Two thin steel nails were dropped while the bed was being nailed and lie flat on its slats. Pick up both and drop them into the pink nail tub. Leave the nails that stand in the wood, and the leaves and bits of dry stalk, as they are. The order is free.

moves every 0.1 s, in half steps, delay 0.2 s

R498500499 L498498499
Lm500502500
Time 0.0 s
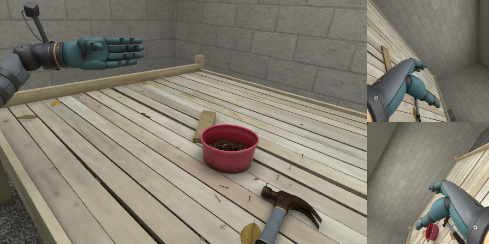C524 R532508260497483598600494502096t515488623i521606624m504606625r487607622l472604602e450548206 L464522396582484446445497417096t515512623i521394624m504394625r487393622l472396602e393560345

Li498500500m500519499r500511501l500502501
L498500499i496500500m500544485r500542494l502524507
Li495500500m502556462r502564467l506554496
Lm502543456r503553448l507562468
Li498500500m502519467r502525453l504539454
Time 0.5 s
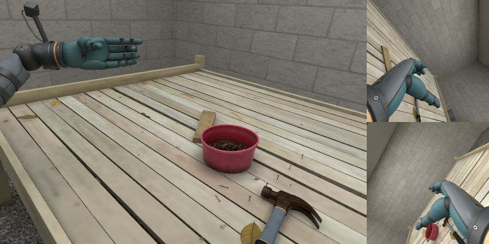C524 R532508260497483598600495502096t515488623i521606624m504606625r487607622l472604602e450548206 L464522396582485446445497417082t515512623i518394624m504437611r488435615l474421609e393560345

Ll501513464
Lm500501493r500500492l501500485
Li499501500m500500496r500500497l501500494
L503502497504500501500t500494501i499506501l501500496
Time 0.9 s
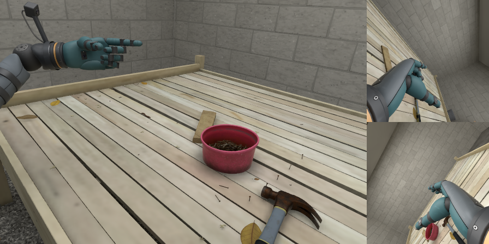C524 R533508260497483598600495502096t515488623i521606624m504606625r487607622l472604602e450548206 L464522396582484446445497417072t515512623i516395624m506456577r490460568l478461564e393560345

L509508495512502505500t500489501i500511501
L520516491521502509500t500488501i500514499
L529522487527504515500t500489499i500513493
L533524483531504516500t500490494i500513486
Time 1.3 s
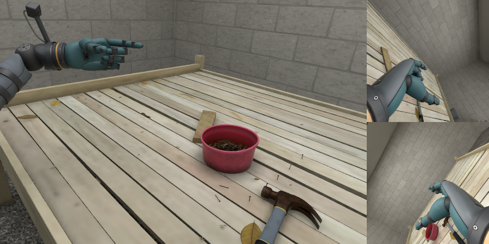C524 R532508260497483598600495502096t515488623i521606624m504606625r487607622l472604602e450548206 L466524395582490444444501417060t515504624i515404625m506456575r490460566l479461560e393560345

L533526483531504516500t500488486i501512484
L534526484531504516500t500489484i501511489
L534526484533504517500t501490488i502510496
L534526484533502517500t501489494i501510500
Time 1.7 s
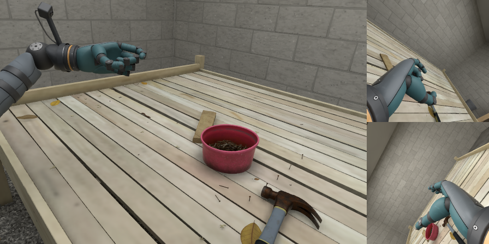C524 R533508260497483598600495502096t515488623i521606624m504606625r487607622l472604602e450548206 L475531391580516442440514421033t516488613i516423608m506456575r490460566l479461560e395559348

L535526483531502516500t501489498i501511500
L534526481531504516500t501490499i500506500
L534524481531504516500t501492499i501505499
L535526483531504516500
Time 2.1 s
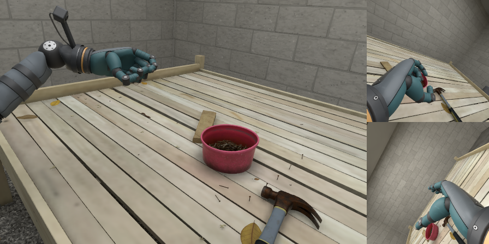C524 R533508260497483598600495502096t515488623i521606624m504606625r487607622l472604602e450548206 L482538388575539447436525428015t517475607i517435608m506456575r490460566l479461560e396559350

L535526483531504516500t500499500i500501499
L534526481533502514500t500500498i501507497m500500498r500499498l500500499
L534526481534502515500t500501500i500501500m500500499r500499500l500500499
L537526481533504517500t500498499i500502499
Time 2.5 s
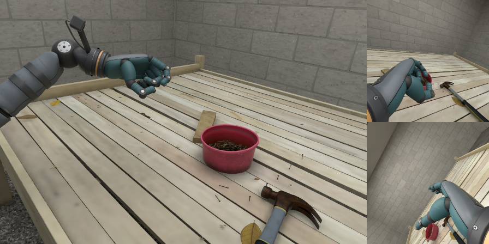C524 R533508260497483598600495502096t515488623i521606624m504606625r487607622l472604602e450548206 L490545384568560457430534437010t517471606i518437607m506456574r490460566l479461560e397558353

L537528481531504516500t501490497i501507497m500500498r500500498l500499498
L534528481531504516500t500498501i500498501m500500501r500501500l500500501
L534528481531504516500t500498500i500501500m500500501l501500500
L535526480531504516500t500504502i499495502l501500501
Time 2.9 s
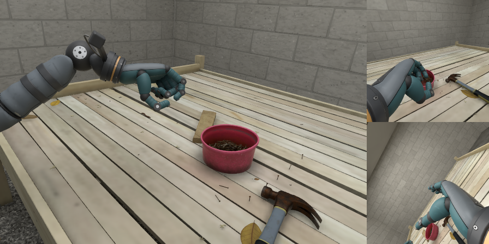C524 R533508260497483598600495502096t515488623i521606624m504606625r487607622l472604602e450548206 L498553381558577472424539448000t518465604i519443605m506457572r490460565l478461558e400558355

L535528480531502516500t500502501i499497501m500500501r500500501
L535528480531502516500
L535530480533504517500
L534528481531504516500
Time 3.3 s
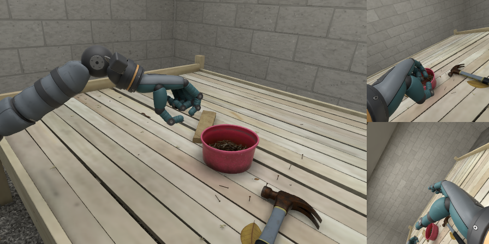C524 R533508260497483598600495502096t515488623i521606624m504606625r487607622l472604602e450548206 L506559377547588491418540460007t518468606i518438607m506456574r490460566l479461559e407559357

L530524483528504513500
L524520486524502509500
L516516490518502507500
L509508492509502505500
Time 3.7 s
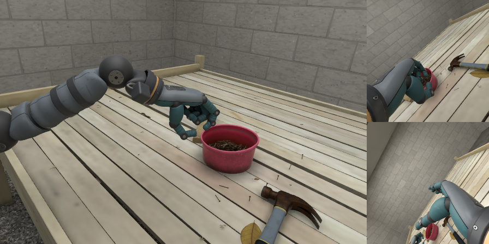C524 R533508260497483598600495502096t515488623i521606624m504606625r487607622l472604602e450548206 L512565375538592508413539470007t518468606i518437608m506457574r490460566l479461559e412559357

hold
hold
hold
hold
hold
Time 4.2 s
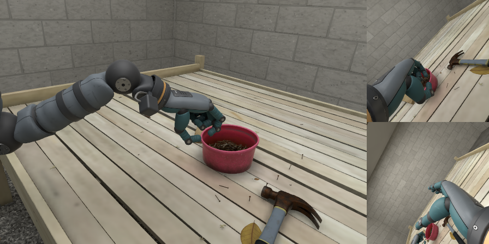C524 R533508260497483598600495502096t515488623i521606624m504606625r487607622l472604602e450548206 L514567374536593513412538473007t518468606i518437608m506457574r490460566l479461559e415560357

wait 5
L504510495499500504500
L509524492494500511500
L517538488490500518500
L520550485489500522500
L523554482488500524500
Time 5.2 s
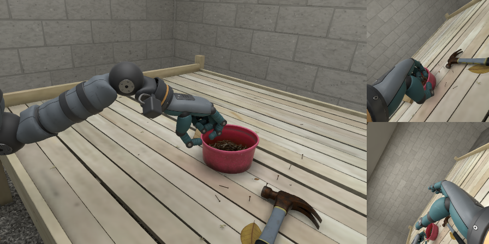C524 R533508260497483598600495502096t515488623i521606624m504606625r487607622l472604602e450548206 L515571373530595510410532472007t518468606i518437608m506457574r490460566l479461559e419559357

L524552484488500524500
L523548485488500521500
L519544487490500518500
L513534490493500515500
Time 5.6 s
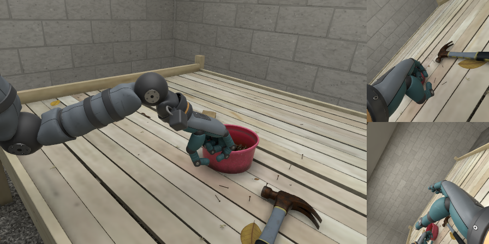C524 R533508260497483598600495502096t515488623i521606624m504606625r487607622l472604602e450548206 L520583369512599501405512469007t518468606i518437608m506457574r490460566l479461559e429558356

L508522494494500511500
L504510495
L500502497
hold
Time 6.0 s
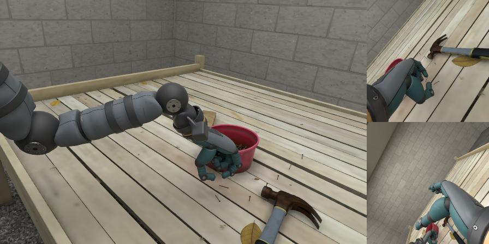C524 R533508260497483598600495502096t515488623i521606624m504606625r487607622l472604602e450548206 L523590367502600495405500469007t518468606i518437608m506457574r490460566l479461559e434558355

hold
hold
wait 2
L500512500500498500500
L502526501
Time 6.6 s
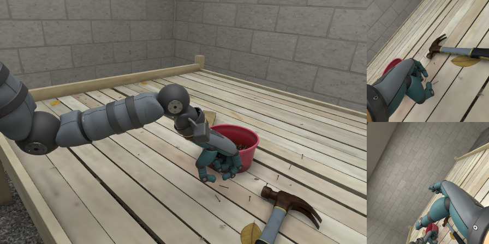C524 R533508260497483598600495502096t515488623i521606624m504606625r487607622l472604602e450548206 L523590367502600495405501469007t518468606i518437608m506457574r490460566l479461559e434558355

L503536500499498502500
L504540501497498500500
L504536501498498499500
L500528500
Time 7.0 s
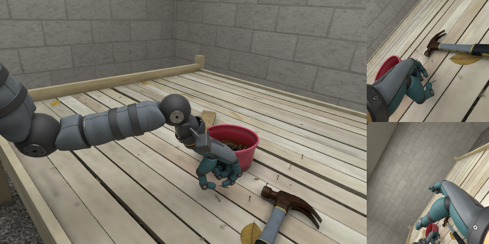C524 R533508260497483598600495502096t515488623i521606624m504606625r487607622l472604602e450548206 L524598367501600494405499468007t518468606i518437608m506457574r490460566l479461559e434558354

L498522499
L498518499
L498512499
L498508499
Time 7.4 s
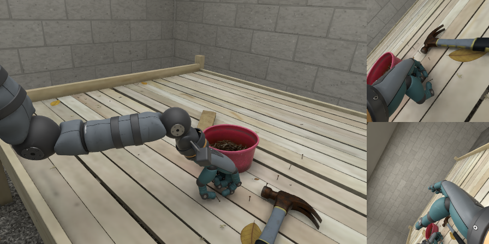C524 R533508260497483598600495502096t515488623i521606624m504606625r487607622l472604602e450548206 L524603367502600494406500467007t518468606i518437608m506457574r490460566l479461559e434559353

L498506499
hold
Li500500501
Lt500501501
hold
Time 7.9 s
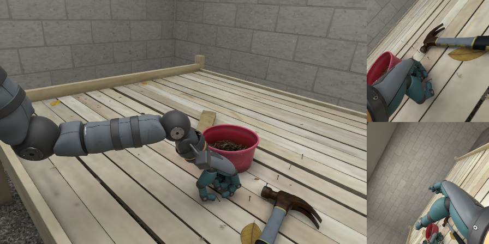C524 R532508260497483598600495502096t515488623i521606624m504606625r487607622l472604602e450548206 L524603367503600494406500467007t518468606i518438607m506457574r490460566l479461559e434559352

L497506497499500502500i500499502
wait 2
Lt500495501i500504501
Lt500495500
Li500505500
Li501505500
R497498500 Lt500499500i501505500
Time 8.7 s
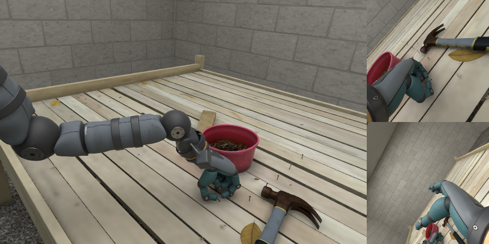C524 R533508260497483598600495502096t515488623i521606624m504606625r487607622l472604602e450548206 L525603367503600494406501467001t517465606i518441608m506457574r490460566l479461559e434559352

Lt500499500
L496506499t500498500i500504500
Lt500498501
Lt500497501
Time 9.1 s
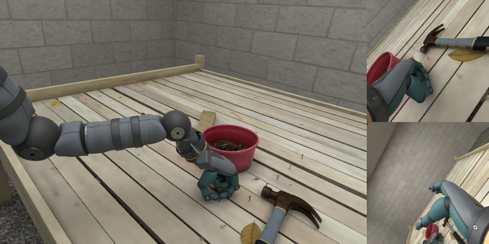C524 R532508260497483598600494502096t515488623i521606624m504606625r487607622l472604602e450548206 L525603367503600494406500467000t518463606i519446607m506457574r490460566l479461559e434559352

Lt500497501
Lt500496501
Lt500499500i500499500
Lt500499499i500502499m500500499r500500499
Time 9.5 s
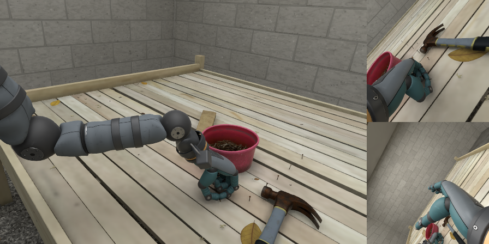C524 R532508260497483598600494502096t515488623i521606624m504606625r487607622l472604602e450548206 L525603367503600493406500467000t518460606i519448607m506457574r490460566l479461559e434559352

Lt501498498i501504498m500500497r500500497l500500498
L496502499
L494494501m500500497r500500497l500500497
L496486502i500503499m500500497r500500497
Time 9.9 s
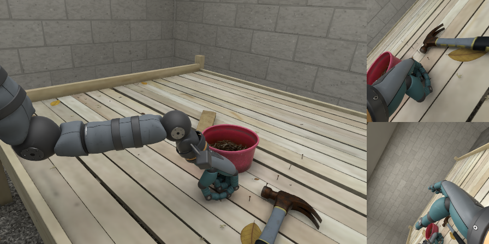C524 R533508260497483598600495502096t515488623i521606624m504606625r487607622l472604602e450548206 L524603367502600493406500467000t518460606i519448607m506457572r490460564l479461558e434559352

L499480502m500500497r500500497l501499498
L500476500t500496498i500503498m500500497r500500497l501499498
L499472502m500500497r500500497l501499498
L499468502i501504498m500500497l500500498
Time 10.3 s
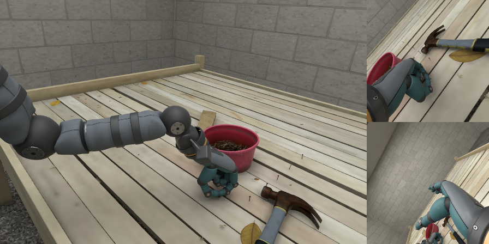C524 R532508260497483598600495502096t515488623i521606624m504606625r487607622l472604602e450548206 L524600367502600493406499467000t518460606i519448607m506456568r490460561l479460555e434558353

L499464502m500500497r500499497l500500498
L499470502m500500497l500500498
hold
hold
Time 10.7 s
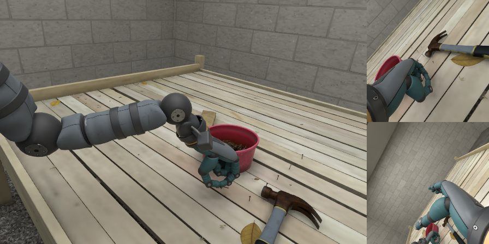C524 R532508260497483598600495502096t515488623i521606624m504606625r487607622l472604602e450548206 L524594367502600494406500467000t518460606i520449607m506456565r490460558l479460553e435558354

Lm500499499r500499499l500499499
hold
L499492502503498497500
L497482503504492493500r499498499
L497468503506486487500
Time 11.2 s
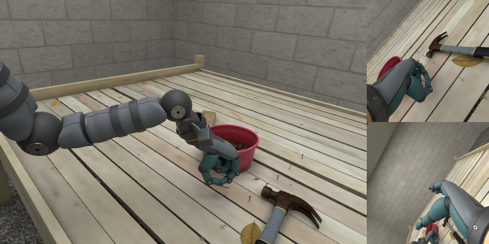C524 R532508260497483598600495502096t515488623i521606624m504606625r487607622l472604602e450548206 L524593368502600493406500467000t518460606i520449607m506456563r490459557l478459551e435558355

L499456504508482484500
L499450510511480481500
L502450517511478481500
L504456532509476479500
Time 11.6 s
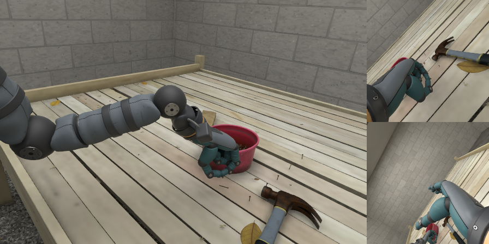C524 R532508260497483598600495502096t515488623i521606624m504606625r487607622l472604602e450548206 L524585369513599500411512457000t518460606i520449607m506455563r490457556l478458551e432560352

L512464551508476481500
L519476571504480485500
L522488583503482490500
L522498586499484494500
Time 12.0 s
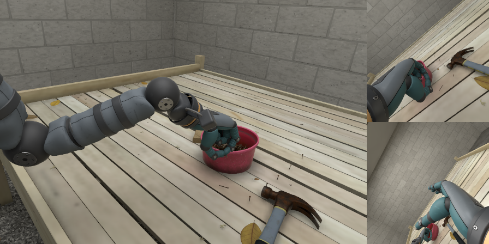C524 R532508260497483598600495502096t515488623i521606624m504606625r487607622l472604602e450548206 L526577376525596509421526444000t518460606i520449607m506455563r490457556l478458551e432560350

L523502584494486498500
L521506578490486499500
L516508568486486504500
L513508553485490506500
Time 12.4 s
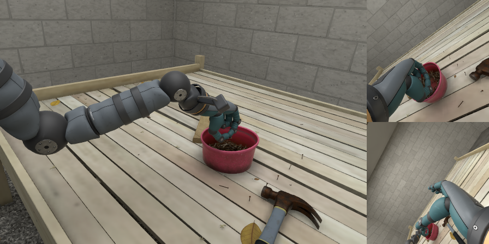C524 R532508260497483598600495502096t515488623i521606624m504606625r487607622l472604602e450548206 L532576395528595511430529435000t518460606i520449607m506455563r490457556l478458551e439556355

L509508536486492504500
L503504521492494504500
L501500508
hold
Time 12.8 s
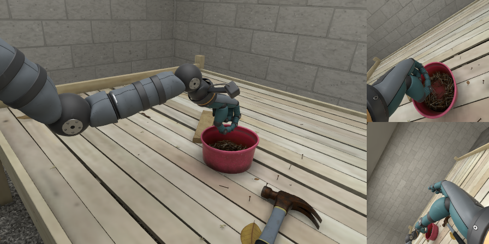C524 R532508260497483598600495502096t515488623i521606624m504606625r487607622l472604602e450548206 L535579408524597502435518426000t518460606i520449607m506455563r490457556l478458551e448548361

hold
hold
hold
L499514494495502503500
L501530493489502507500
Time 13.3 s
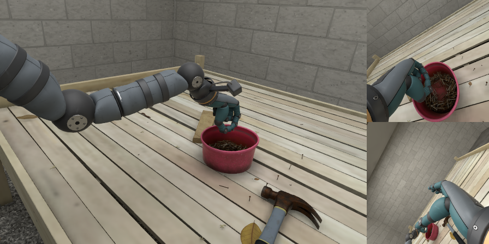C524 R532508260497483598600495502096t515488623i521606624m504606625r487607622l472604602e450548206 L535579408524597502435517426000t518460606i520449607m506455563r490457556l478458551e448548361

L502540494491500508500
L502544494495500503500
L501544496
L500540497500500500500
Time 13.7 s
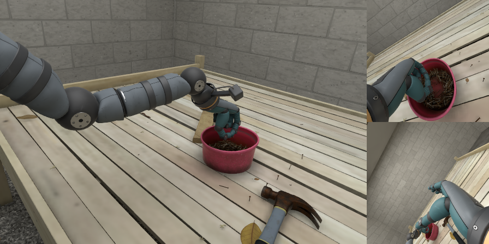C524 R532508260497483598600495502096t515488623i521606624m504606625r487607622l472604602e450548206 L536586407519598496434509425000t518460606i520449607m506455563r490457556l478458551e451547360

L498530499
L498520499
L498510499
Lt500497499i500503499
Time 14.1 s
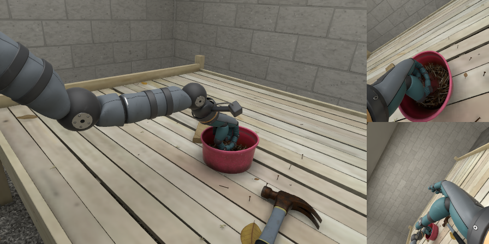C524 R532508260497483598600495502096t515488623i521606624m504606625r487607622l472604602e450548206 L536594407519598495434509425000t518460606i520449607m506455563r490457556l478458551e451547360

Lt500499500i500501500
Lt500501500i500499500
L498498499t500502500i500498500
Lt500503500i500497500
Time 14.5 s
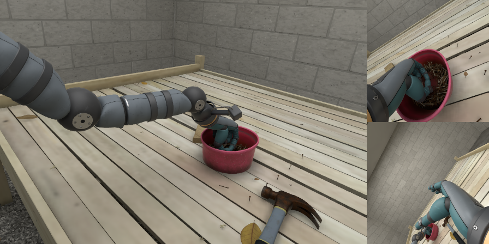C524 R532508260497483598600495502096t515488623i521606624m504606625r487607622l472604602e450548206 L536595407519598495434509425000t518460606i519449608m506455563r490457556l478458551e451547360

Lt500506500i499493500m500501503r500501502l500501501
Lt500508501i499491500m500500506r500501504l500501503
Lt500505500i499492500m500500506r501503505l500501503
Lt500503500m500500506r500501506l501501505
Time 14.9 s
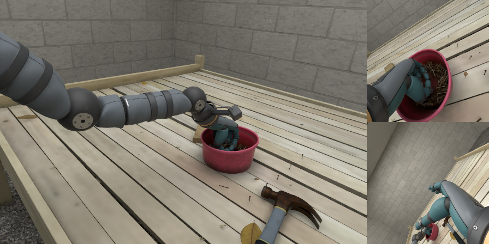C524 R532508260497483598600495502096t515488623i521606624m504606625r487607622l472604602e450548206 L536595407519598495434509425000t518463606i519445608m506456564r490457556l478459551e451547360

Lm500501505
Lm500501504r500500504l500500503
Lm500500503l500500502
Lr500500502l500500502
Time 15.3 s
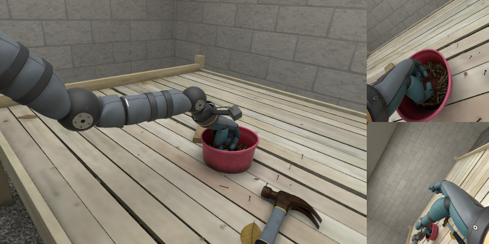C524 R532508260497483598600495502096t515488623i521606624m504606625r487607622l472604602e450548206 L536595407519598495434509425007t518469606i518437608m506457572r490459563l479460557e452547360

hold
Lr500500501
L498494499l501501501
L497476500
L496456499
L494432492
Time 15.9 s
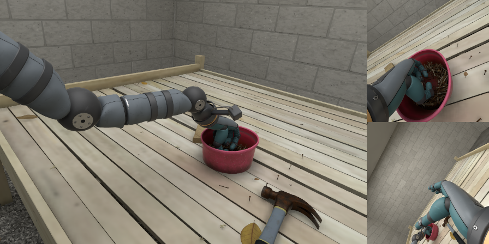C524 R532508260497483598600495502096t515488623i521606624m504606625r487607622l472604602e450548206 L536595407519598495434509425007t518469606i518437608m506456574r490460566l479461559e451547360

L491420482500498500500
L487438453503492500500
L482466422504488501500
L480490408504486501500
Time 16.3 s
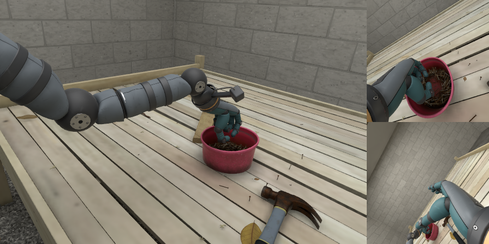C524 R532508260497483598600494502096t515488623i521606624m504606625r487607622l472604602e450548206 L535582405519598495435509425007t518469606i518437608m506456574r490460566l479461560e450547360

L480504405503486500500
L480510402503486500500
L480510405504486501500
L483518411503486505500e493514465
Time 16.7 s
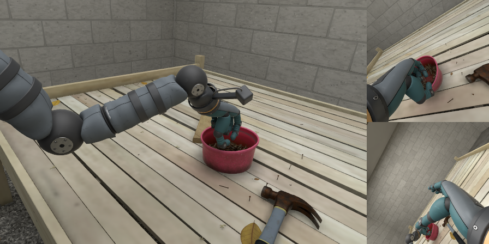C524 R532508260497483598600495502096t515488623i521606624m504606625r487607622l472604602e450548206 L531578387520598500443512419007t518469606i518437608m506456574r490460566l479461560e446555349

L487530424499486510500e499502494
L495542465496488517500e517490504
L503548503494494523500e533482504
L504540517493498520500e532482506
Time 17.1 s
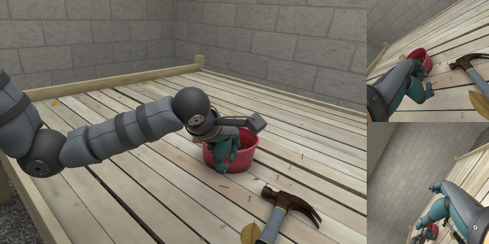C524 R532508260497483598600495502096t515488623i521606624m504606625r487607622l472604602e450548206 L527584367514599504452511413007t518469606i518437608m506456574r490460566l479461560e444558342

L503528515494498513500
L502514510496498507500
L500502503499500502500
hold
